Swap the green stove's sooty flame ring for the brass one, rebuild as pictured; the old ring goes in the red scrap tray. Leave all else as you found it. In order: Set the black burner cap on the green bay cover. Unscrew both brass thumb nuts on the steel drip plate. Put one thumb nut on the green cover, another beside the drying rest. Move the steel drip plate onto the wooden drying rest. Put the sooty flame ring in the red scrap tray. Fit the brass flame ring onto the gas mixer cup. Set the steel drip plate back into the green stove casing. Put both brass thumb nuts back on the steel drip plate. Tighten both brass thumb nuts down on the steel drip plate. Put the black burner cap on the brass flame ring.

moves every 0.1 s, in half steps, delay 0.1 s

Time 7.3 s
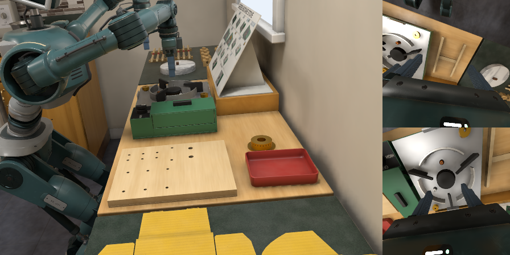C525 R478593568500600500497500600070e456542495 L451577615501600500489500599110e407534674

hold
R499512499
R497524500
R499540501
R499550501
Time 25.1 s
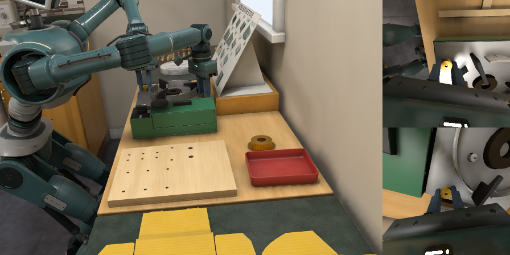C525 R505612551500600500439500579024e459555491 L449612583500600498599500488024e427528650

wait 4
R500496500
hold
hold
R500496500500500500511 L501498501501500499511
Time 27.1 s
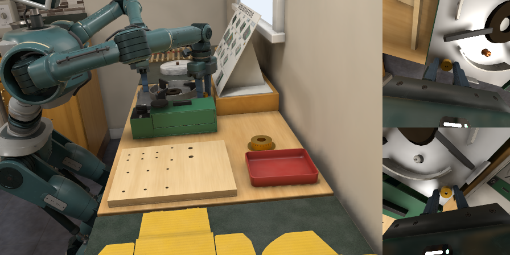C525 R505612551500600500577500564035e459551491 L449612583500600500492500400035e431538654

R500500500500620500500 L500500500500618500500
R500500500499620499500 L499500501499618499500e502518507
R499500499500618500500e497484506 L500500500499618501500
R500500500500618500500 L501500501499618501500
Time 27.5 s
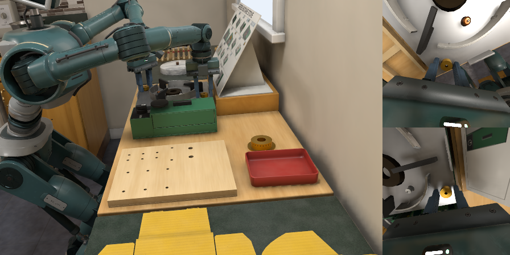C525 R505612551500600500598500481035e458549492 L449612583500600500418500442035e432543655

R500500500500618500500 L503500500499618501500
R499502501499620501500 L500500500499618499500e503516506
R499500501497620500500 L500500500499618499500
R500498500499618499500 L500500500500620500500
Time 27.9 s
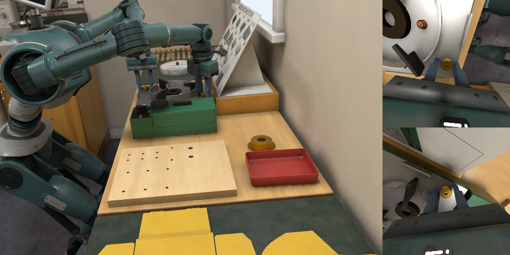C525 R505612551500600500548500412035e457546493 L449612583501600500403501525035e433547657

R500500500499618499500 L501502499499618501500e504516501
R500500500500620500500 L501500499499618501500
R500500500500620500500e495480511 L500500500500618500500
R500500500499618501500 L500500500500618500500
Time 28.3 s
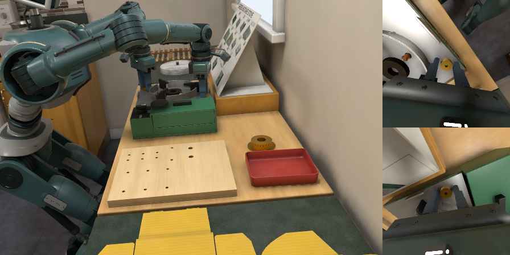C525 R505612551500600500463500407035e456542495 L449612583500600500458500591035e434551657

R500500500497618500500 L499500499499618501500e503510500
R500500500499618499500 L500500497499618501500
R500500500499618499500 L500500497500618500500
R500500500500620500500 L499500499500618500500
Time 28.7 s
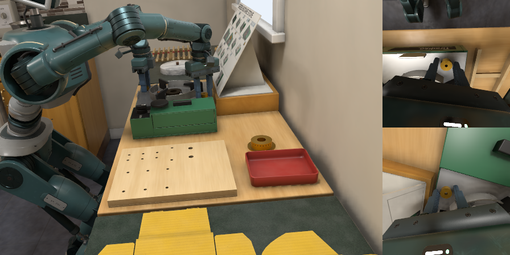C525 R505612551500600500405500469035e455538497 L449612583500600500542500591035e434553657

R500500500500620500500 L500500500500618500500e501510501
R500500500499592501500 L500500500499592501500
R500500500499546501500 L500500500500546500500
hold
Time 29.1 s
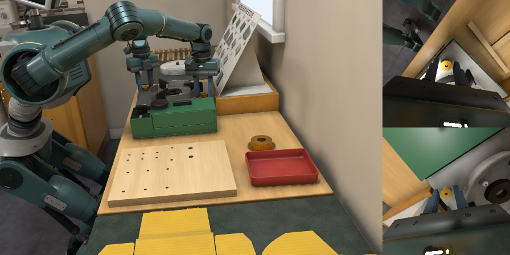C525 R505612551500600500405500533035e454536499 L449612583500600500588500548035e435555657

L500500500500502500500
hold
L500500500
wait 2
R500502500
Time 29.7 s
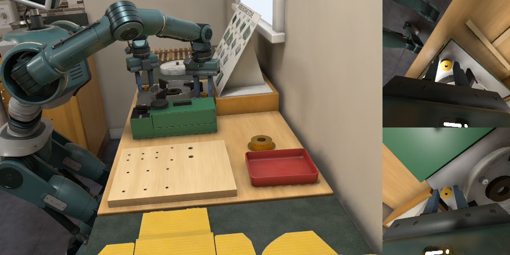C525 R505612551500600500405500533035e454536499 L449612583500600500588500547035e435555657

hold
hold
hold
R499500499500500500465 L500500500500500500465
hold
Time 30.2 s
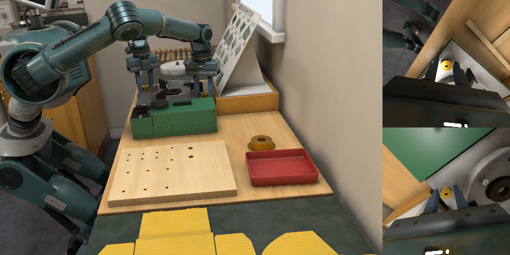C525 R505612551500600500405500533035e454536499 L449612583500600500588500547035e435555657

R500500500
hold
hold
hold
R499500501500474500500 L500500500500474500500
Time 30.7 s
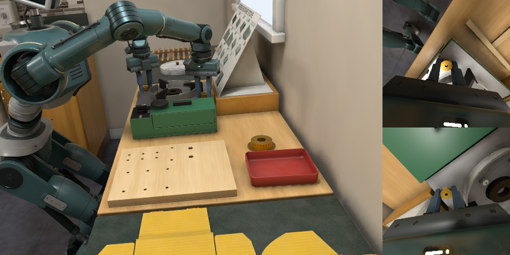C525 R505612551500600500405500533025e454536499 L449612583500600500588500547025e435555657

R499500501500428500500 L500500500500426500500
R499500501503394500500 L500500500501394499500e497484500
R499498501503382500500 L500500500501384499500
R499498501501382501500e505514491 L500500500501382499500
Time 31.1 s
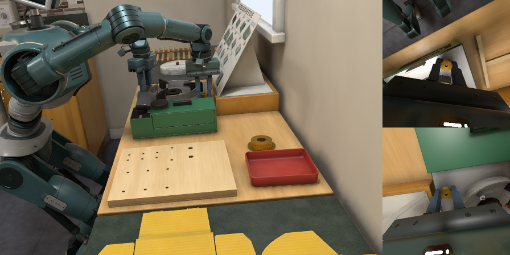C525 R505612551501600500405501467025e455539496 L449612583500600500539500592025e434553657

R499498501501382501500 L499498501500382500500
R497498500501382501500 L499498501500382500500
R497498500501382501500 L499498501501382499500e496480499
R497498500501382501500 L497498500503382500500
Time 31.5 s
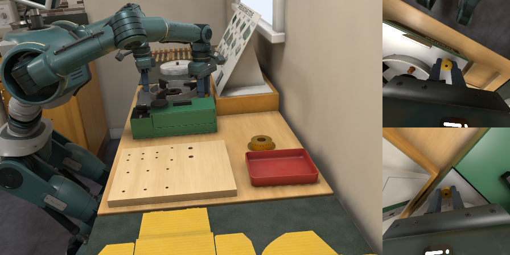C525 R505612551500600500464500407024e456542495 L449612583500600500455500589024e433550657

R499498499501382501500 L499498499501382501500
R499498499501382501500 L499498499500382500500e496480496
R499498499501382501500 L499498499501382501500
R499498499501384501500e501508493 L499498499501382501500
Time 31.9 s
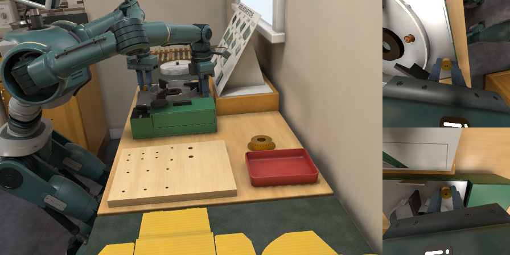C525 R505612551501600499549499413024e458546493 L449612584500600500403500523024e433546656

R499498499501384501500 L499498499503382500500
R499498499501382501500 L499498499503382500500
R499498499501382501500 L500498497500382500500e496478493
R499498499500382503500 L500498497501382499500
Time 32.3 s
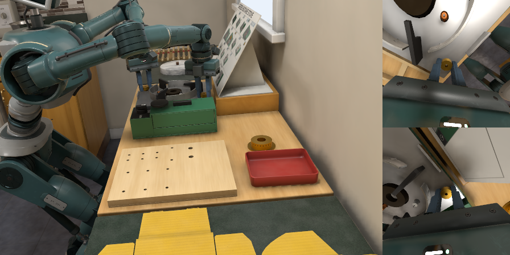C525 R505612551501600500598499480024e458549492 L449612583500600500420500440024e432543655

R499498499500382503500 L500498497501382499500
R500498500500384503500 L501498499501382499500
R500498500500384503500 L501498499501382499500e494474489
R501496499500382503500 L501498499503382500500
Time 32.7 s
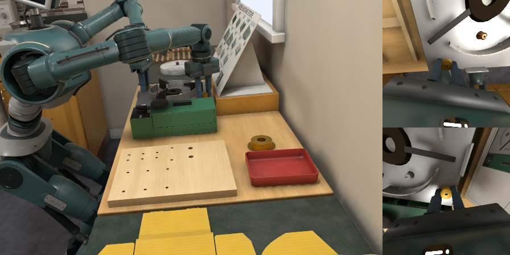C525 R505612551501600500579500562024e459552491 L449612583500600499494499400024e431538654

R501496499501382501500e501506499 L501498499503382500500
R501496499501384501500 L501498499503382500500
R501496499501384501500 L501498499503382500500
R500496500501382501500 L503498500503382500500e491466483
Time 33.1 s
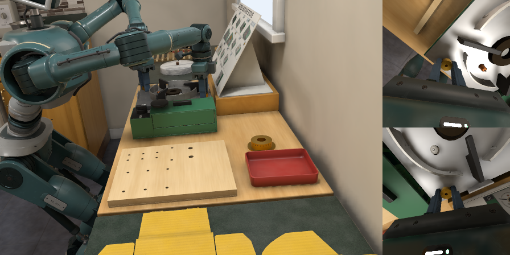C525 R505612551500600500504500600024e459554491 L449612583500600499573499431024e429533652

R500496500500382500500 L501498501503382500500
R500496500500408500500 L501498501503408500500
R500496500500454500500 L501498501503454500500
hold
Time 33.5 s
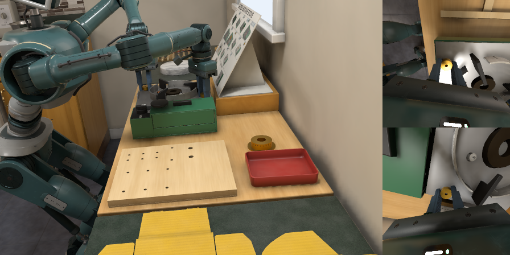C525 R504612551500600500444500583024e459555490 L449612583500600499599500488024e428528649

L500498500501498501500
hold
hold
R500496500500500500511 L500498500501500501511
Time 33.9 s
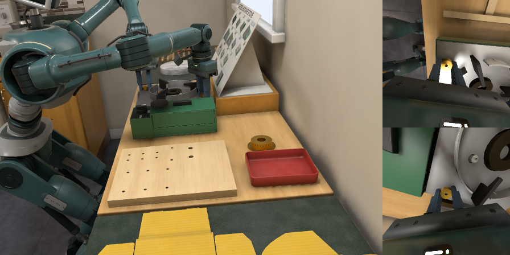C525 R504612551500600500443500582024e459555490 L449612583500600500599500489024e428528649

hold
R500500500
L499500501500502500500
R500502500500526500500 L499500501500528500500
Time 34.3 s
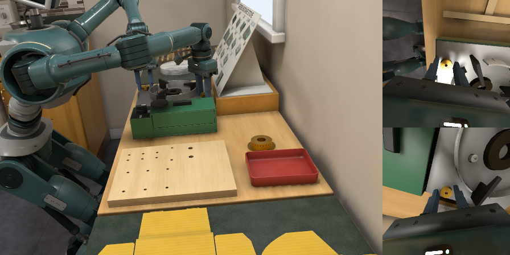C525 R505611551500600500443500582035e459555490 L449612583500600500599500489035e428528649

R500502500500572500500e499492501 L500500500500572500500
R500502500500606500500 L500502500500606500500
R500500500500616500500 L499502501499616501500
R499500499500618500500 L499500501499618501500
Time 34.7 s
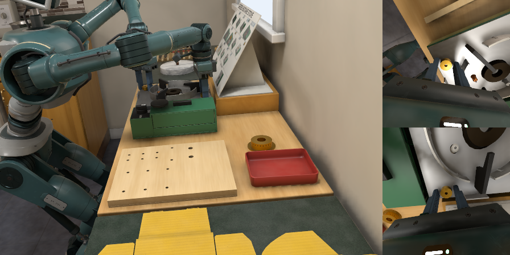C525 R505612551500600500507500600035e459553491 L449612583500600500571500429035e430533652

R500500500500618500500e497486503 L500500500500618500500e506522511
R500500500500618500500 L499500501500618500500
R500500500500616500500 L499500501499618501500
R500500500500616500500 L501500501499618501500e505520510
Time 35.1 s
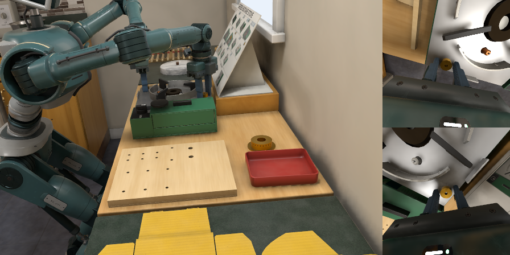C525 R505612551500600500580500559035e459551491 L449612583500600500491500400035e431539654

R500500500499618501500 L501500501497618500500
R499500499497618500500 L500500500499618499500
R499500501499618499500 L500500500500618500500
R499500501499616499500e496482504 L500500500500618500500e504516504
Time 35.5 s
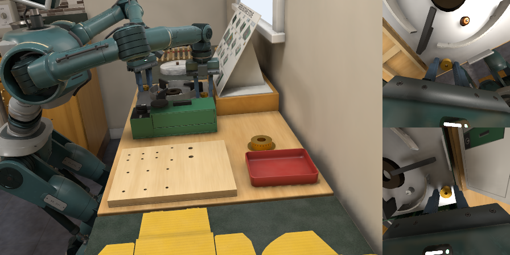C525 R505612551500600500597500477035e458549492 L449612583500600500418500443035e432543655

R500500500500616500500 L501500501499618501500
R500500500500618500500 L501500501499618501500
R500500500500618500500 L501500499499618501500e503514503
R500500500499618499500 L501500499500618500500
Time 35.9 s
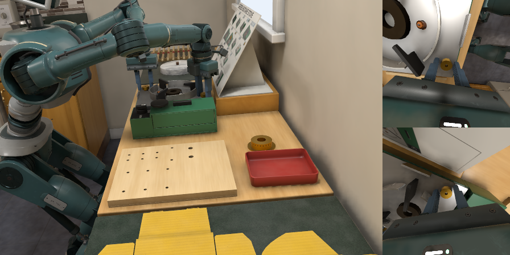C525 R505612551500600500545500411035e457546493 L449612583500600500404500526035e433547656

R500500500499618499500e495480509 L500500500499618499500
R500500500500616500500 L500500500499618501500
R500498500499616501500 L500500500499618501500
R500500500499618501500 L501500499500618500500e503510500
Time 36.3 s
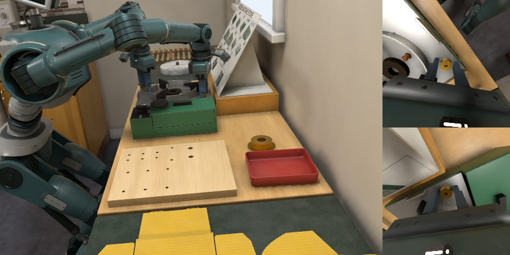C525 R505612551500600500461500408035e457542495 L449612583500600500458500591035e434551657

R500500500499618499500 L500502500500618500500
R499500499499618499500 L499500499499620501500
R500500500500618500500 L500500497499618501500
R500500500499616501500e492478517 L500500500500618500500e503510500
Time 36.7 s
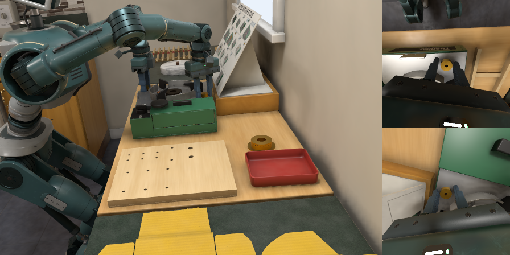C525 R505612551500600500404500471035e455539496 L449612583500600500543500590035e434554657

R500500500499616501500 L500500500500618500500
R500498500499592499500 L500500500500592500500
R500500500500546500500 L500500500499546501500
hold
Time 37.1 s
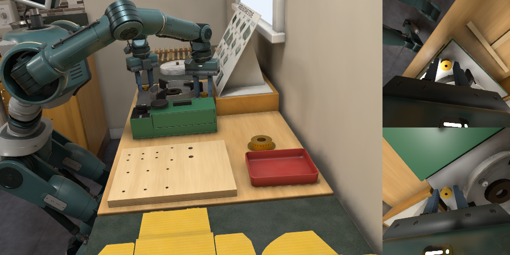C525 R505612551500600500405500533035e454535499 L449612583500600500588500547035e435556657

L500500500500500500500
hold
R500500500500500500465 L499500499500500500465
hold
L500500500
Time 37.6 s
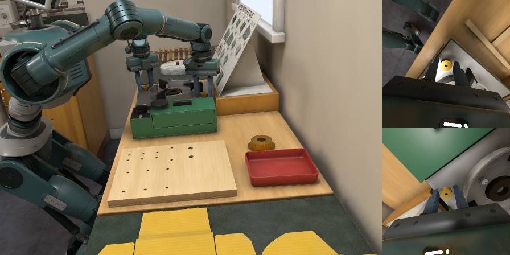C525 R505612551500600500406500533027e454536499 L449612583500600500589500546028e435556657

hold
R499500501500474500500 L500500500500474500500
R499500501500428500500 L500500500500428500500e497486500
R499500501500394500500 L500500500501394499500
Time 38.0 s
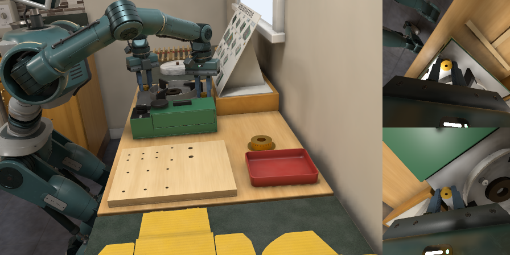C525 R505612551500600500402500519024e454537498 L449612583500600500581500559025e435555657

R499500501501382501500 L500500500501384499500
R499500501501382501500 L500500500501382499500
R499500501501382501500 L500500500503380500500e498482496
R497500500501382501500 L499500501503382500500
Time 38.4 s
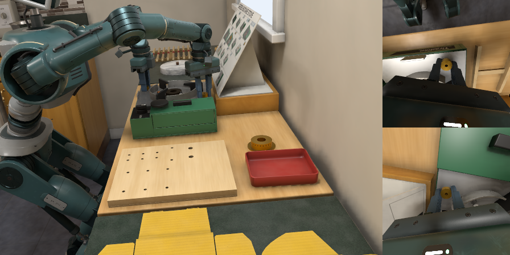C525 R505612551500600499421500439024e456541496 L449612583500600500509500600024e434552657

R497500500503382503500 L499500501503382500500
R497500500503384503500 L499500501503382500500e497482497
R497500500501384501500 L500500500503382500500
R497500500501382501500e503510494 L500500500503382500500
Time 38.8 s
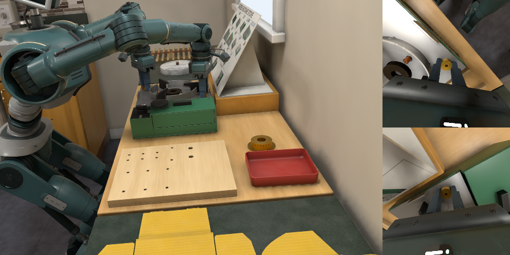C525 R505612551500600500495500400024e457545494 L449612583500600499429500571024e433549657

R497500500501382501500 L500500500503380500500
R499498499501382501500 L499500499503380500500
R499498499501382501500 L499500499501382499500e496478496
R499498499501382501500 L499500499500382500500
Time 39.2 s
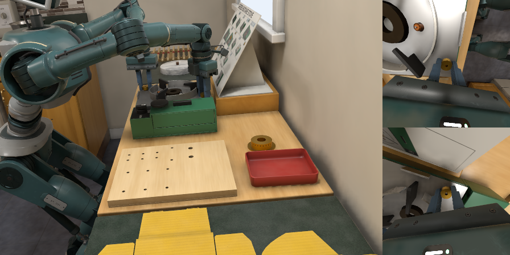C525 R505612551501600500574499432024e458547492 L449612583500600500400500490024e432545656

R499498499500384503500 L499500499500382500500
R499498499500384503500 L499500499503382500500e496476493
R500498497500382503500 L499500499503382500500
R500498497501382501500e503508497 L501500499503382500500
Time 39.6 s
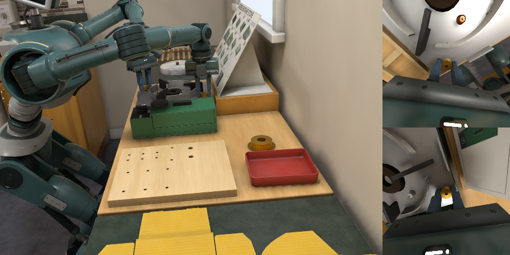C525 R505612551501600500599499512024e458550491 L449612583500600500443500418024e431541655

R500498497501384501500 L501500499501382499500
R501498499500384503500 L501500499501380499500
R501498499500382503500 L501500499503380500500e493472487
R501498499501382501500 L501498499503382500500
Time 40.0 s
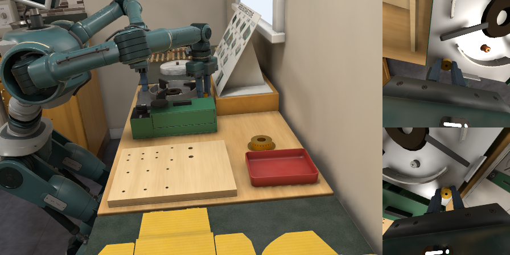C525 R504612551500600500555500584024e459553491 L449611583500600499527499404024e430536653

R501498499501382501500e501502501 L501498499503382500500
R501498499500382500500 L501498499503382500500
R503498500500384500500 L500498500503382500500
R503498500500410500500 L500498500501408501500
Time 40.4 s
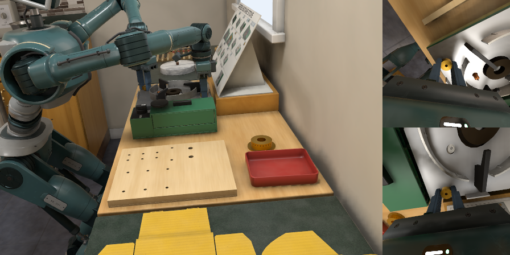C525 R504612551500600500471500596024e459554491 L449611583500600499591500459024e428530651

R503498500500454500500 L500498500501454501500
hold
hold
R501498501500500500511 L500498500501500501511
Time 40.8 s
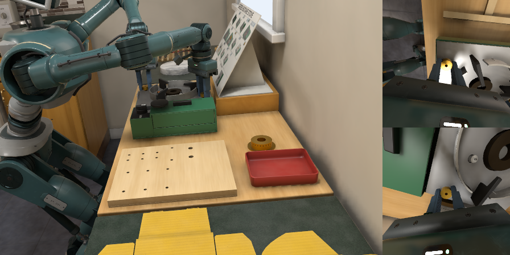C525 R504612551500600500443500582024e459555491 L449611583500600500599500489024e428529650

hold
L500500500
R500500500500502500500
R500500500500510500500 L500502500500508500500
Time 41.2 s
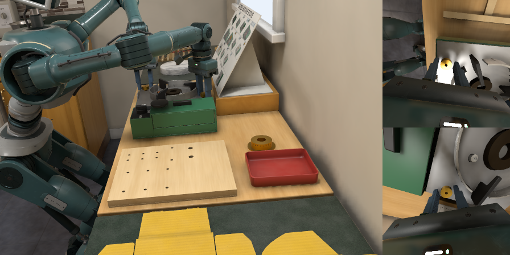C525 R505611551500600500443500582035e459554491 L449611583500600500599500489035e428529650

R499500499500548500500 L499500501500548500500e502506504
R500502500500592500500 L499500501500592500500
R500502500500614500500 L500500500499614501500
R500500500500616500500 L500500500499618501500
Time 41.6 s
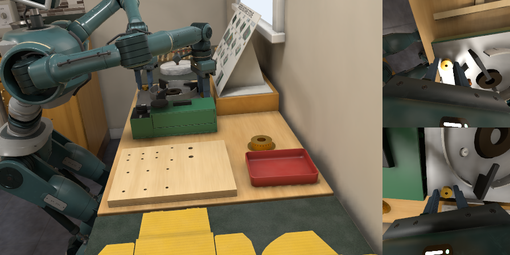C525 R505611551500600500486500599035e459554491 L449611583500600500585500447035e429532651

R500500500499616499500 L499500501497618500500
R500500500499618499500e497484503 L499500501499618499500e505520510
R499500501500618500500 L500500500500618500500
R499500499500618500500 L500500500500618500500
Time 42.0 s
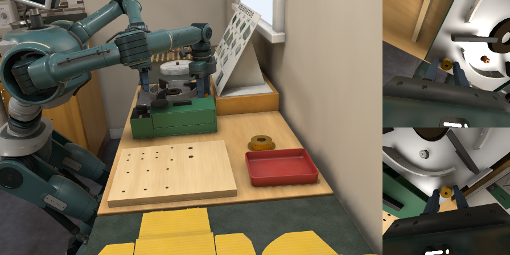C525 R505611551500600500566500575035e459551491 L449611583500600500513500401035e431538654

R500500500500618500500 L501500501499618501500
R500498500500618500500 L501500501499618501500e503520508
R500500500499618499500 L500500500497618500500
R500502500497616500500e495480509 L500500500499620499500
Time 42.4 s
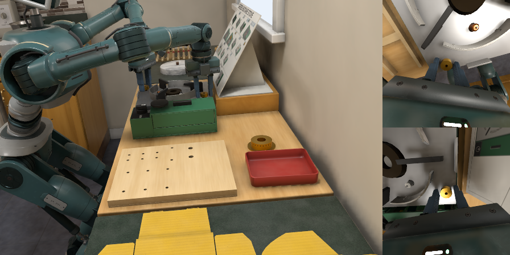C525 R505611551500600500600500509035e458550491 L449611583500600500441500419035e432542655

R499500501500616500500 L501500501500620500500
R500498500500618500500 L501500501500618500500e504516501
R500500500500618500500 L501502499499616501500
R500500500499618499500 L500500500499618501500
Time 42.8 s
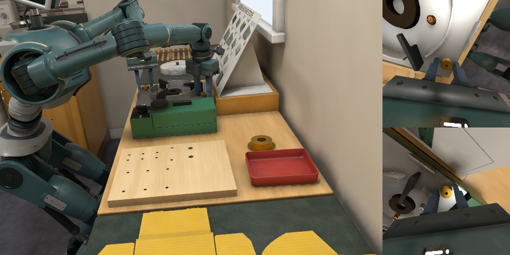C525 R505611551500600500563500422035e457546493 L449611583500600500400500505035e433547656

R500500500497618500500 L500500500499618501500e503514503
R500500500500616500500 L500500500500618500500
R500500500500616500500 L501500499500618500500
R499500499499618501500 L501500499499618501500e504514501
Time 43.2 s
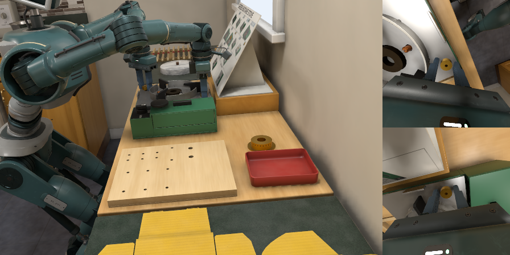C525 R505611551500600500481500402035e457543494 L449611583500600500440500580035e434550657

R500500500497618500500 L500500500499618501500
R499500501499618499500 L500500500497618500500
R500502500499618499500 L499502499500618500500
R500500500500618500500e492480514 L499500499500618500500e504508498
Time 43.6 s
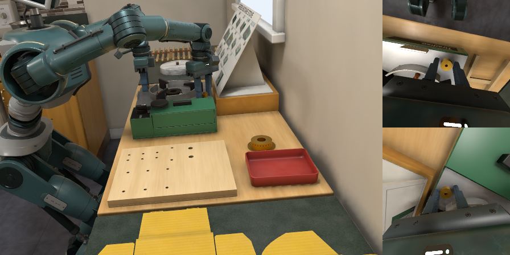C525 R504611551500600500413500451035e456539496 L449611583500600500522500598035e434554657

R500500500499616501500 L499500499500620500500
R500498500499608501500 L500500500499610501500
R500500500500570500500 L500500500499570501500
R500500500 L500500500500526500500
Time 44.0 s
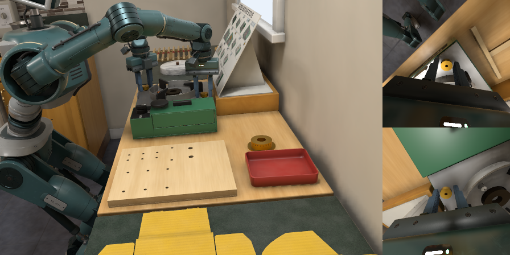C525 R505611551500600500404500529035e454536499 L449611583500600500586500551035e435556657

L500500500
hold
R500500500500500500465 L500500500500500500465
hold
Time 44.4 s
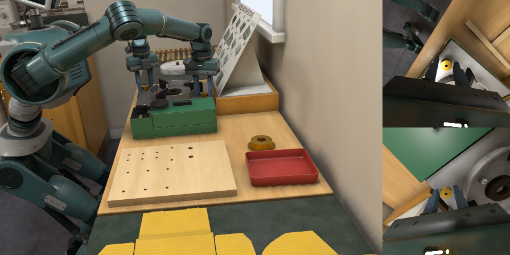C525 R505611551500600500406500533035e454536499 L449611583500600500589500546035e435556657

hold
hold
R500500500500492500500 L500500500500492500500
R500500500500452500500 L500500500500450500500e497486500
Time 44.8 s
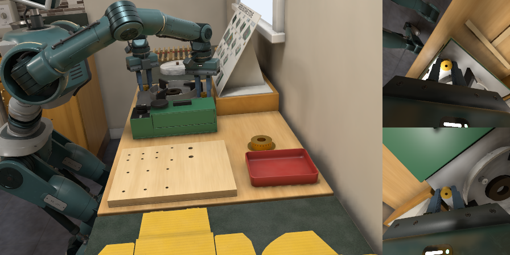C525 R505611551500600500406500534025e454536499 L449611583500600500589500546025e435556657

R500500500500408500500 L500500500500406500500
R499500501500386500500 L500500500501386499500
R499500501501382501500 L500500500501384499500
R499500501501382501500 L500500500500382500500
